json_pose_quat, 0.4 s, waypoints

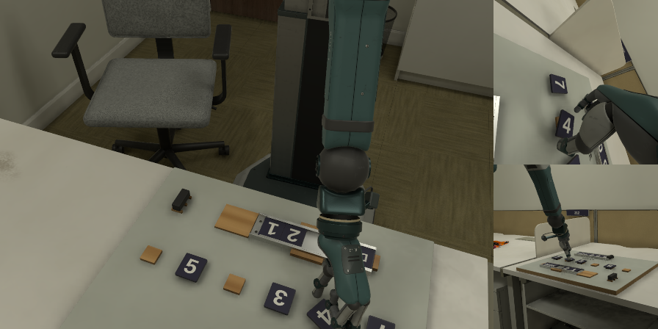R 717 161 45, 19 -24 -95, 82 58 2, 40, tips 15 9 124, 15 84 125, 7 44 74. Camera 1059 136 689, -68 -22 -70, -31 95 0
{"arm": {"position": [0.717, 0.161, 0.045], "rotation": [0.139, 0.456, 0.877, -0.062], "gripper": 0.040, "thumb": [0.015, 0.009, 0.124], "index": [0.015, 0.084, 0.125], "middle": [0.007, 0.044, 0.074]}}

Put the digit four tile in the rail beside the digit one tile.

{"arm": {"position": [0.714, 0.162, 0.033], "rotation": [0.307, 0.291, 0.901, -0.097]}}
